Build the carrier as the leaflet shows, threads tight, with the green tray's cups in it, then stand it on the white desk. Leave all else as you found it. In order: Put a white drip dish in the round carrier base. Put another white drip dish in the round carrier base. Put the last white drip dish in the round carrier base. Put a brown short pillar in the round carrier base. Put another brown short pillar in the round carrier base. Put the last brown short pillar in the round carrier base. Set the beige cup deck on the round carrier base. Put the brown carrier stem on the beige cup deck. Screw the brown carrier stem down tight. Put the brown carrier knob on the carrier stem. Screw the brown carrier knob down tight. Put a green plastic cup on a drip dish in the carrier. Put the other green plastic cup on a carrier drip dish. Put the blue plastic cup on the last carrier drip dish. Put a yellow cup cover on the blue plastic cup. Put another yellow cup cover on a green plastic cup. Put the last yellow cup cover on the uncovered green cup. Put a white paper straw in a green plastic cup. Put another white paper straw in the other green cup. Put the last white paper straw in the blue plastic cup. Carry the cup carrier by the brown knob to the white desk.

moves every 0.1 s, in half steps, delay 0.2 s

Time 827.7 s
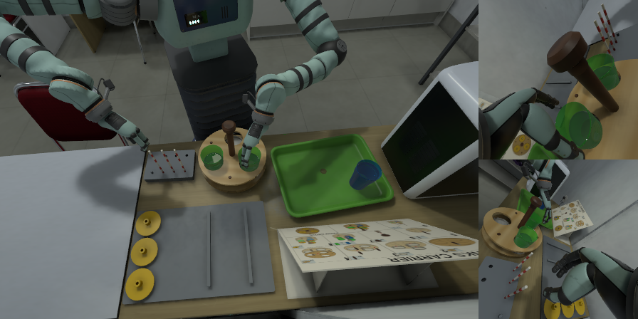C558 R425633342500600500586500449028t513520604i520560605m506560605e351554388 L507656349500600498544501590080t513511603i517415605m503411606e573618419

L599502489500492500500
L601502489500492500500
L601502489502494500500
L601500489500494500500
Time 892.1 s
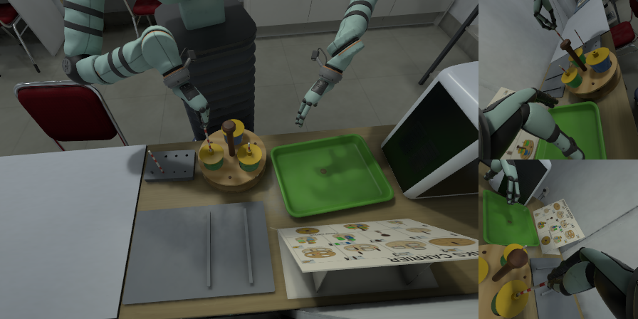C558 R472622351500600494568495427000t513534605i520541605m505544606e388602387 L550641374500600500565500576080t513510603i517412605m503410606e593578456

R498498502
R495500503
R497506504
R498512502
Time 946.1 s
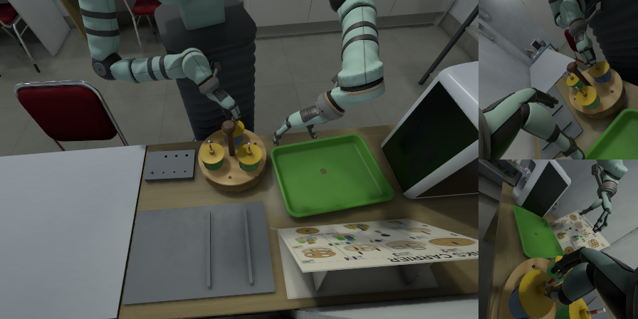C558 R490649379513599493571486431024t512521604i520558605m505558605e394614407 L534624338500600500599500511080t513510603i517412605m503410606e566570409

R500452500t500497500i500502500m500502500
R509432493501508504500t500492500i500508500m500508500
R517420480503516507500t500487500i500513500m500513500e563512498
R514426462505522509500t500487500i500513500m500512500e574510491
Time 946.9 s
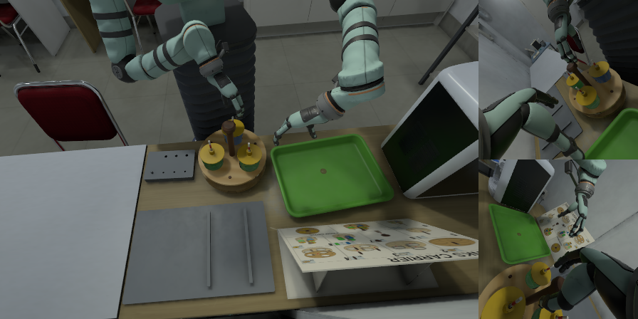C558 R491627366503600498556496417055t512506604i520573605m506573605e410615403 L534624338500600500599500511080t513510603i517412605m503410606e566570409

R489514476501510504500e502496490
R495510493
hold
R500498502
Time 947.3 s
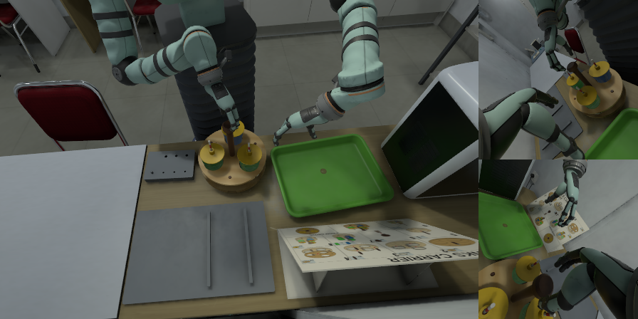C558 R489629359500600500549500413056t512505604i520574605m506574605e412614400 L534624338500600500599500511080t513510603i517412605m503410606e566570409

hold
R498500500
R498510500
R500522502
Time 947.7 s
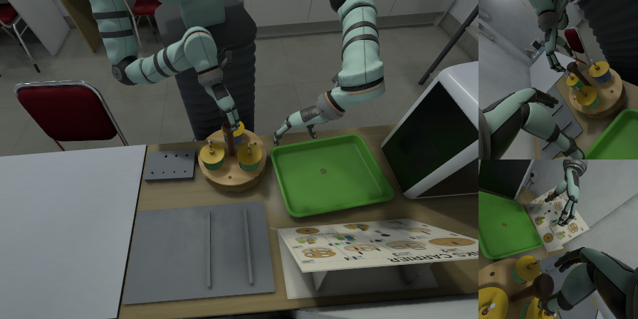C558 R489629359500600500549500413056t512505604i520574605m506574605e411614399 L534624338500600500599500511080t513510603i517412605m503410606e566570409

R500530502
R498532502
R498528502
R498524502t500504500i500498500m500497500
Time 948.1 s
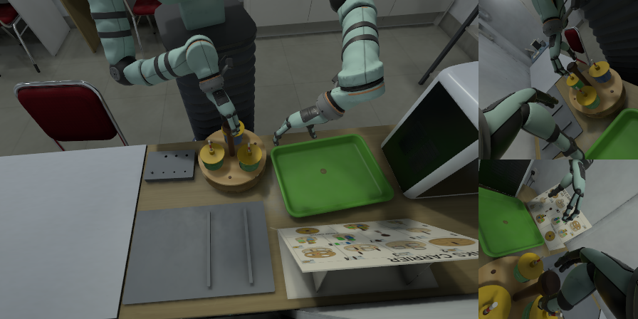C558 R489636359500600500549500413056t512505604i520574605m506574605e409614400 L534624338500600500599500511080t513510603i517412605m503410606e566570409

R500514502t500506500i500495500m500495500
R500504502t500506500m500495500
Rt500505500i500495500m500495500
Rt500504500i500495500m500495500
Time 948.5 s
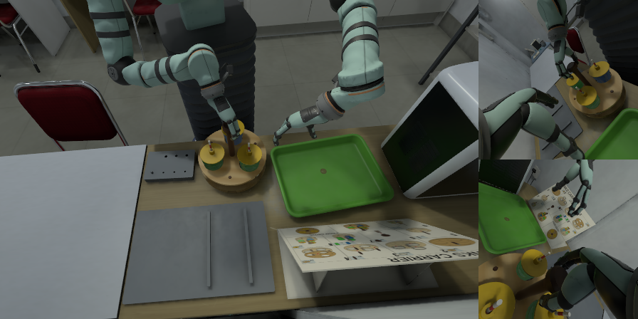C558 R489640359500600500549500413047t512510604i520570605m505570605e408614400 L534624338500600500599500511080t513510603i517412605m503410606e566570409

Rt500504500i500495500m500495500
Rt500504500i500495500m500495500
Rt500504500i500495500m500495500
Rt500499500i500494500m500495500
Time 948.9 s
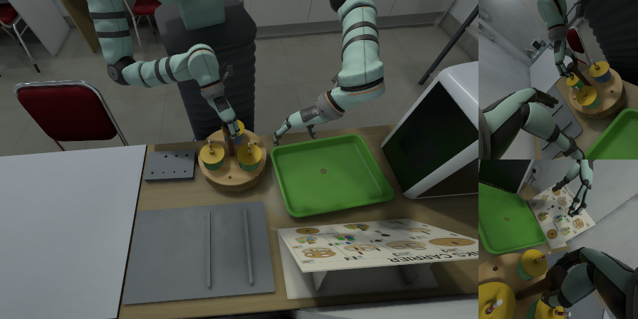C558 R489640359500600500549500413037t513514604i520564605m505563605e408614400 L534624338500600500599500511080t513510603i517412605m503410606e566570409

Ri500494500m500495500
Ri500494500m500495500
Ri500494500m500495500
Ri499500500m500495500
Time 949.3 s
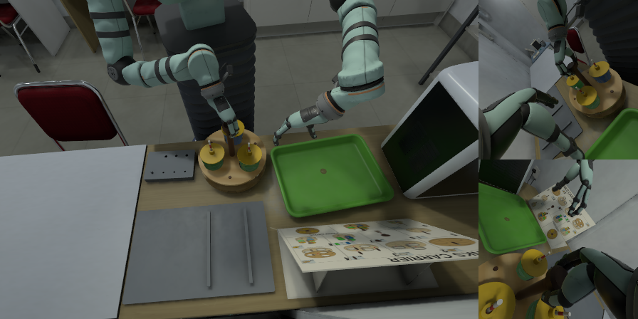C558 R489640359500600500549500413031t512513604i521557606m505557605e408614400 L534624338500600500599500511080t513510603i517412605m503410606e566570409

Rm500495500
Rm500495500
Rt501507500i500495499m500497499
Rt502519496i499489497m499492496
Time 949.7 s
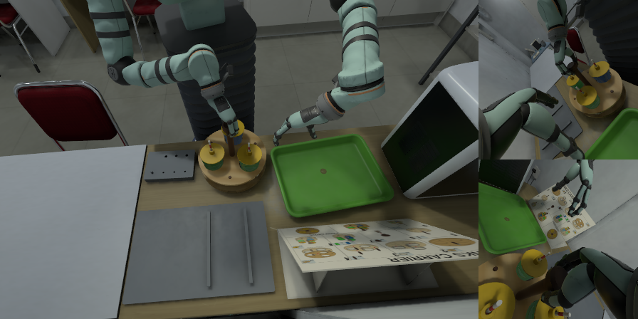C558 R489640359500600500549500413030t512513604i520558606m505553606e408614400 L534624338500600500599500511080t513510603i517412605m503410606e566570409

Rt503530491i498484495m499487493
Rt503534487i497482493m499484491
Rt503532488
R500494502502500500500t502526492i498485496m500487494
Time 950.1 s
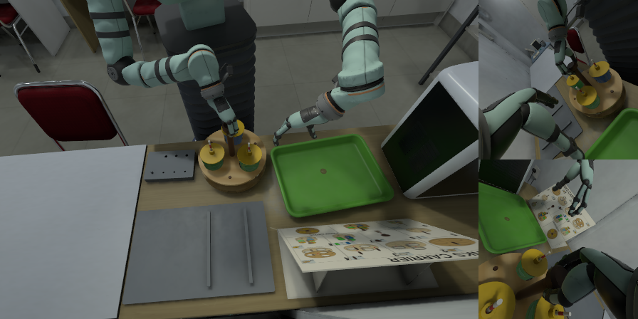C558 R489640359500600499549500413022t513518604i520554605m505551605e408614400 L534624338500600500599500511080t513510603i517412605m503410606e566570409

R500484502t503528490i499484495m500485493
R500470502t503527491i499485495m499486494
R500452502t502529490i497483494m498485493
R499438504t503532488i496482493m498483491e517496493
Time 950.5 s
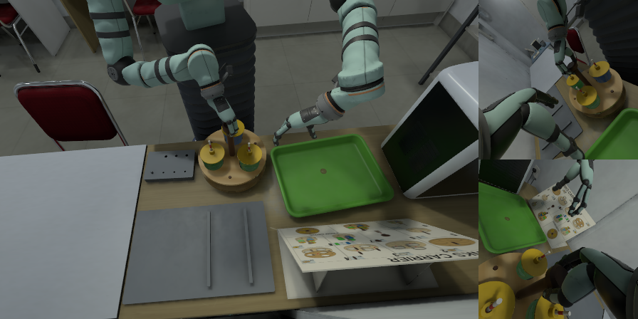C558 R489639359500600500549500413023t513518604i521555605m507552605e408614400 L534625338500600500599500511080t513510603i517412605m503410606e566570409

R488418500t504533487i496481493e515498492
R468412495500502500500
R447428490500506500500
R428456483500508500500
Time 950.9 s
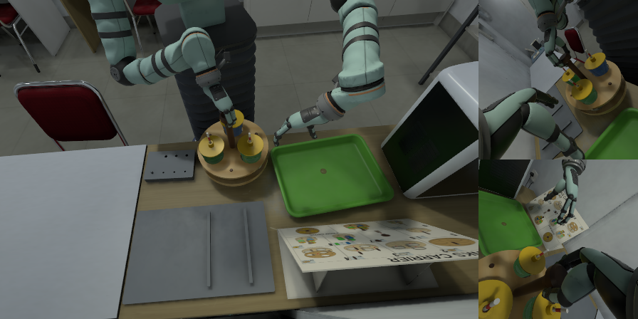C558 R486625358500600500548500413022t514518604i520554605m508551605e411614400 L534624338500600500599500511080t513510603i517412605m503410606e566570409

R414476479500508500500e439498503
R410488478500506500500e427494503
R410494480502506500500
R412496482502508500500
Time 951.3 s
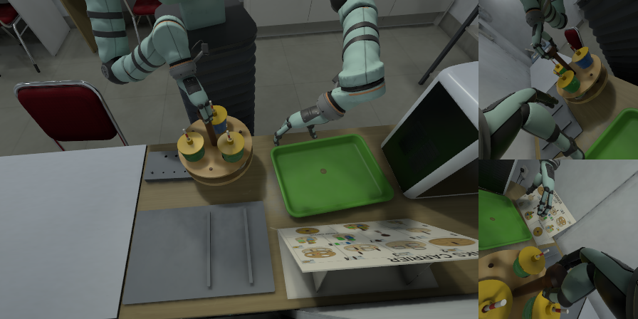C558 R471620354500600499544499410022t514518604i520554605m508551605e403614401 L534624338500600500599500511080t513510603i517412605m503410606e566570409

R416494483502508500500
R416494483500506500500
R416494483500506500500e422474518
R414494483500506500500
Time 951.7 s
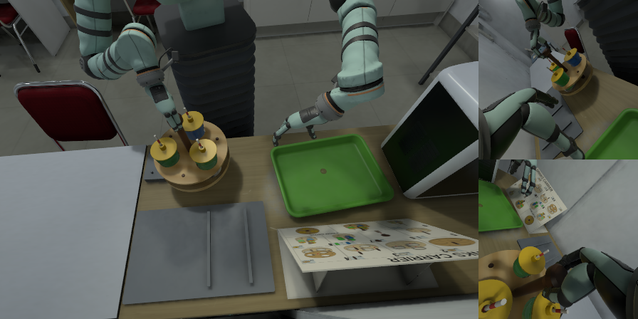C558 R451622350500600500540500408022t514518604i520554605m508550605e387611405 L534624338500600500599500511080t513510603i517412605m503410606e566570409

R414492481502506500500
R414492483502506500500
R416492483500506500500
R416492483500506500500
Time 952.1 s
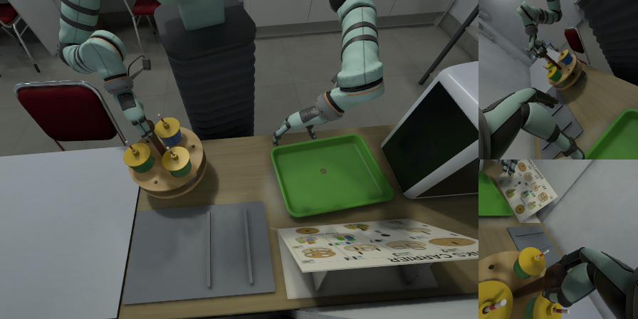C558 R432623345500600500536500407022t514518604i520554605m508550605e371605411 L533624338500600500599500511080t513510603i517412605m503410606e566570409

R416492483500506500500
R416492483500506500500
R416492483500506500500
R416492483500506500500
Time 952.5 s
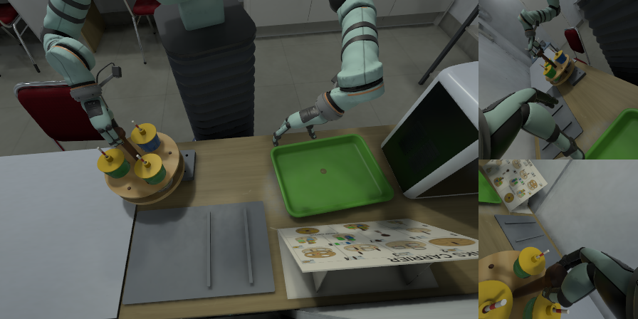C558 R410624340500600500531500405022t514518604i520554605m508550605e358596420 L533624338500600500599500511080t513510603i517412605m503410606e566570409

R416492483500506500500
R418492483500506500500
R417492485500506500500
R415492485500506500500e489486506
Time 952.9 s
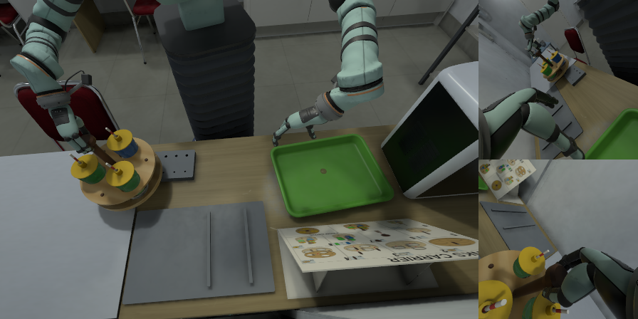C558 R391625335500600500527500404022t514518604i520554605m508550605e353591424 L533624338500600500599500511080t513510603i517412605m503410606e566570409

R418492483500508500500e492490501
R418492483502508500500e489484494
R418494483502508500500e489484490
R418496483500508500500e492486489
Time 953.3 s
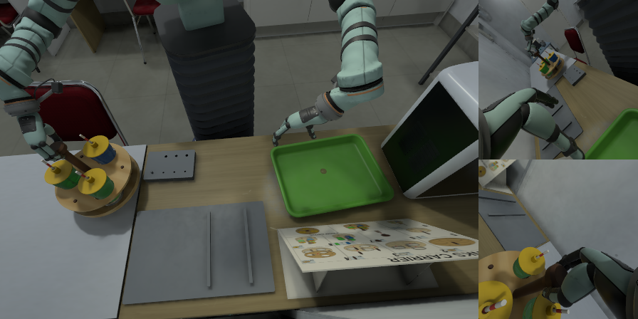C558 R371627331500600500522500403022t514518604i520554605m508551605e351588425 L533624338500600500599500511080t513510603i517412605m503410606e566570409

R429502487500508500500t500533487e496492487
R451508492500506502500e502500486
R474506496500504502500e504502488
R492496501500502500500e499498492
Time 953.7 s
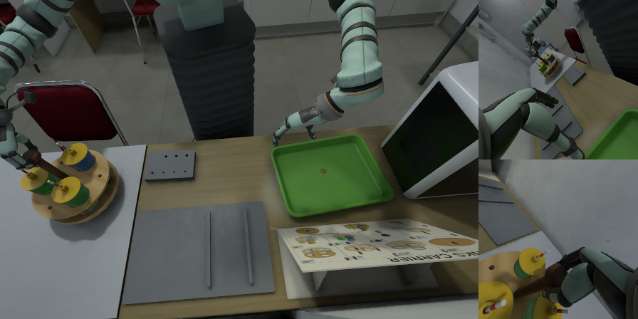C558 R355631327500600500517500401022t514518604i520555605m508551605e350587424 L533624338500600500599500511080t513510603i517412605m503410606e566570409

Rt503534487e497496495
hold
hold
hold
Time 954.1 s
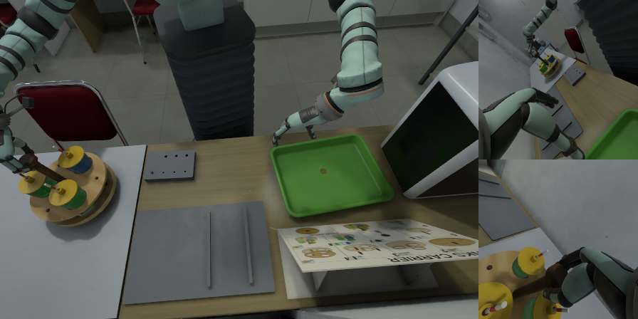C558 R354632327500600500516500401021t513519604i520554605m508551605e350588423 L533624338500600500599500511080t513510603i517412605m503410606e566571409

R503498505
R503510505
R504510503
R504502503
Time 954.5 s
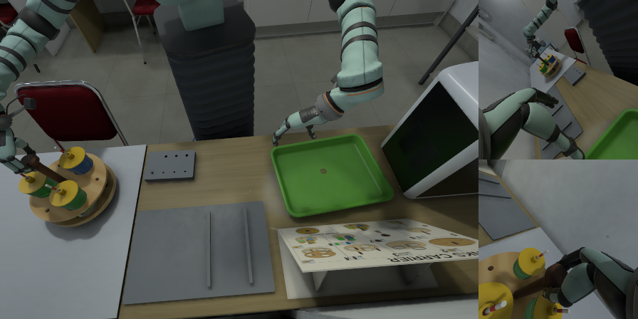C558 R354635327500600500516500401021t514518604i520555605m508551605e351589423 L533624338500600500599500511080t513510603i517412605m503410606e566571409

R503498505
R503500505
R503502505
R501502504
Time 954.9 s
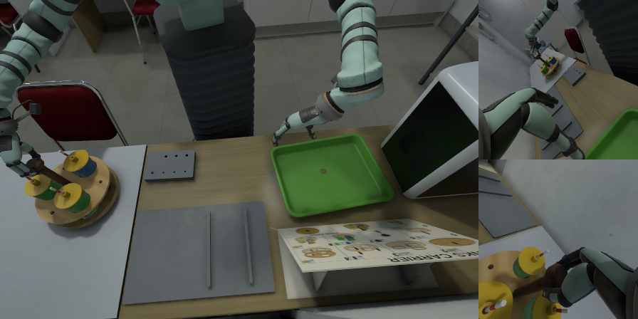C558 R354638327500600500516500401022t514518604i520554605m508551605e353591423 L534624338500600500599500511080t513510603i517412605m503410606e566571409

hold
hold
hold
R502506502t501518496i499491498m498492497
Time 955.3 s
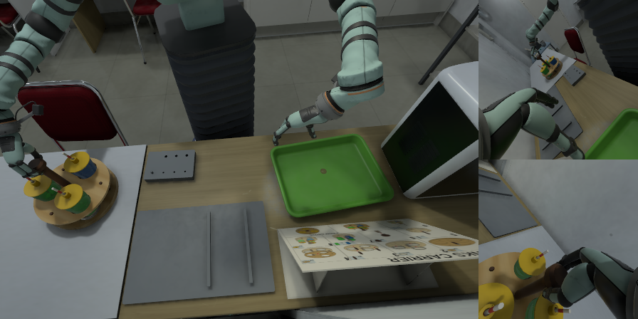C558 R354639327500600499516499401021t514518604i520554605m508550604e353591423 L534624338500600500599500511080t513510603i517412605m503410606e566571409

R502504502t500501500i500500501m500500501
R501500504t501499500i500502500m500502500
Rt501498500m501503500
Rt501498500i500501499m501503500
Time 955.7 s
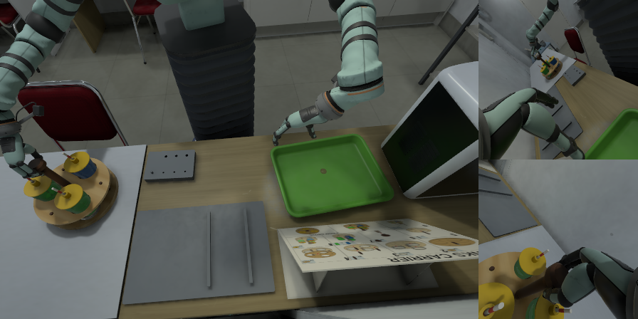C558 R354640327500600499516499401023t513517604i521556606m507550605e353591423 L534624338500600500599500511080t513510603i517412605m503410606e566571409

Rt500497500i500503500m501504500
Rt500493500i500509500m501513500
R502492502t499489500i500513500m499516501
R500474502t499487500i500516500m499518501
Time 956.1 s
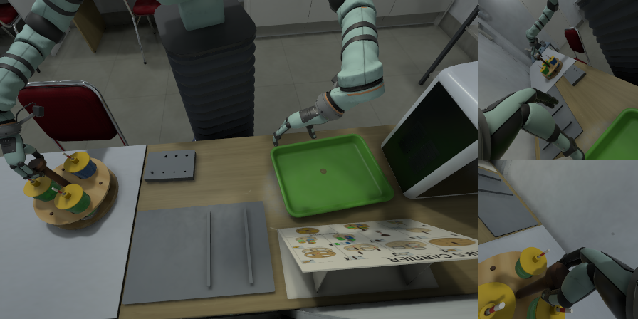C558 R354640327500600500516500401032t514513604i521560605m508556604e353591423 L534624338500600500599500511080t513510603i517412605m503410606e566571409

R500454502t499492500m498513500
R500442502t500497500m498507500
R502442502t500501500i499501500
R505454509t500496500i499506500m499506500
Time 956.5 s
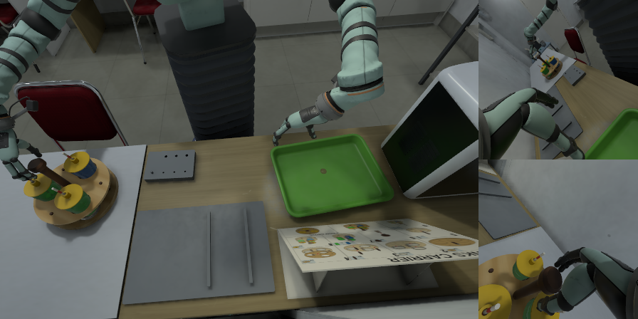C558 R354632327500600500516500401060t513502604i521575605m507575605e350587423 L534624338500600500599500511080t513510603i517412605m503410606e566571409

R509466520t500490500i500511500m499511500
R518464539t500487499i500512499m500513500
R528458555m500509500
R526464553i500503499
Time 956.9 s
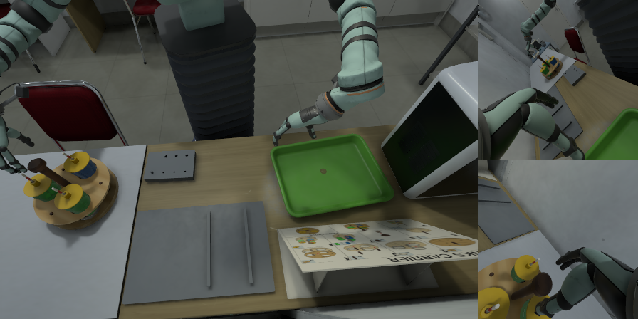C558 R356623331500600500516500401080t513493604i520586605m505585605e347583427 L534624338500600500599500511080t513510603i517412605m503410606e566571409

R520472541
R512482524
hold
hold
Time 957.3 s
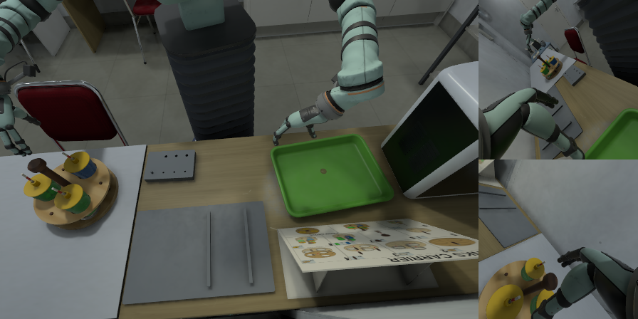C558 R360618340500600500516500401081t513489603i520589604m506589605e345580434 L534624338500600500599500511080t513510603i517412605m503410606e566571409

hold
hold
hold
R503496507
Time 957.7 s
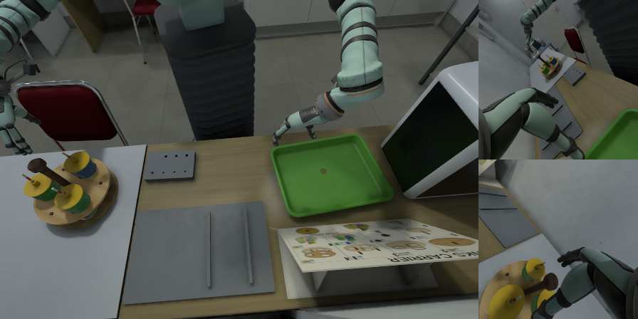C558 R360618340500600500516500401081t513489603i520589604m506589605e345580435 L533624338500600500599500511080t513510603i517412605m503410606e566570409

R503494507
hold
hold
hold
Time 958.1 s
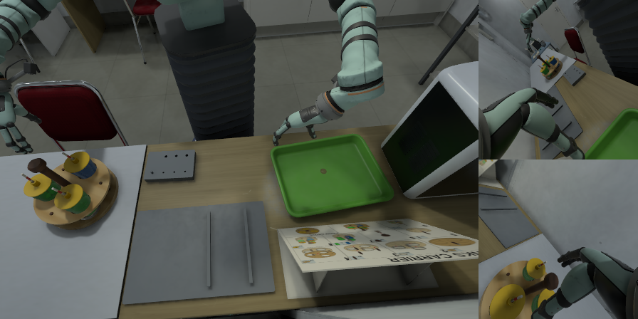C558 R361617340500600500516500401081t513489603i520589604m506589605e345579435 L534624338500600500599500511080t513510603i517412605m503410606e566570409

hold
hold
hold
hold
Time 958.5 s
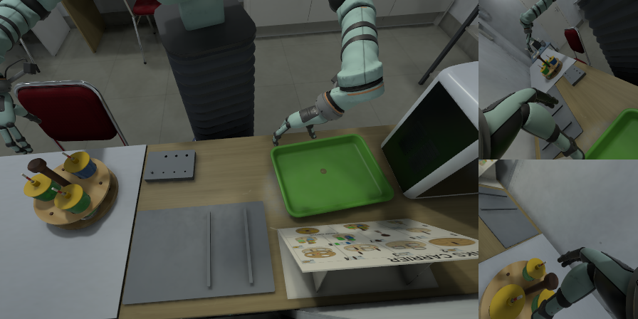C558 R361617340500600500516500401081t513489603i520589604m506589605e345579435 L534624338500600500599500511080t513510603i517412605m503410606e566570409

hold
hold
hold
hold
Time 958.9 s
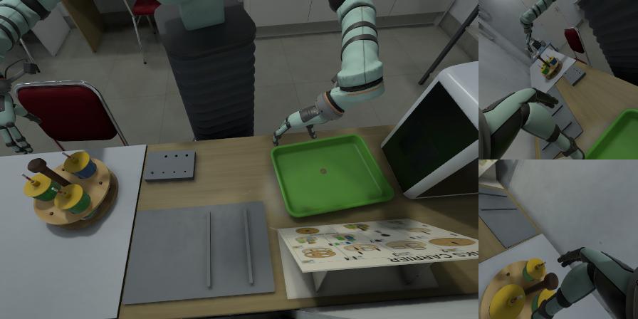C558 R361617340500600500516500401081t513489603i520589604m506589605e345579435 L534624338500600500599500511080t513510603i517412605m503410606e566570409

hold
hold
hold
hold
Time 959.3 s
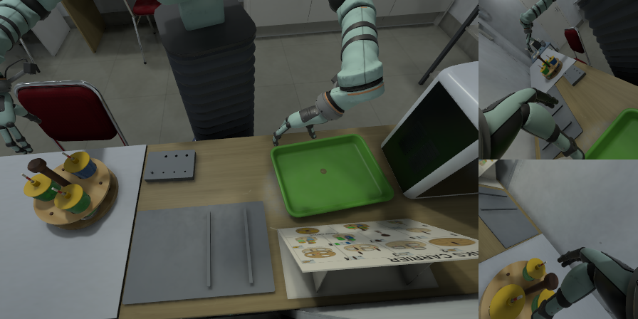C558 R361617340500600500516500401081t513489603i520589604m506589605e345579435 L534624338500600500599500511080t513510603i517412605m503410606e566570409

hold
